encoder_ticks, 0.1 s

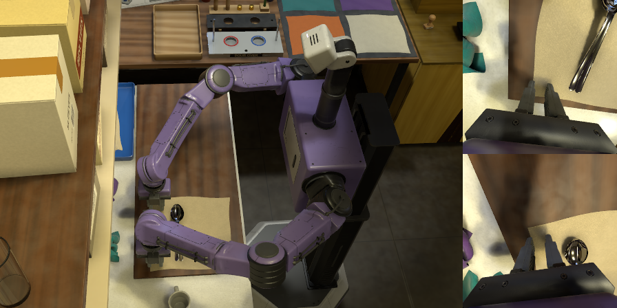R joints 105 -7 62 57 -34 -89 -5, 549 74 16, 0 0 -100, -100 4 0, 24. L joints 114 45 54 89 83 87 -81, 557 266 17, 0 0 -100, -100 4 0, 22. Torso joints 742. Base. Camera 494 979 1540, -11 -58 -81, -99 10 6
3245,1965,2753,2698,1662,1034,1990,24,3351,2558,2665,3063,2987,3036,1125,22,742,0,0,2048

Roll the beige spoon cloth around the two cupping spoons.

3241,1964,2750,2701,1657,1043,1990,20,3344,2558,2664,3063,2986,3029,1129,19,742,0,0,2048
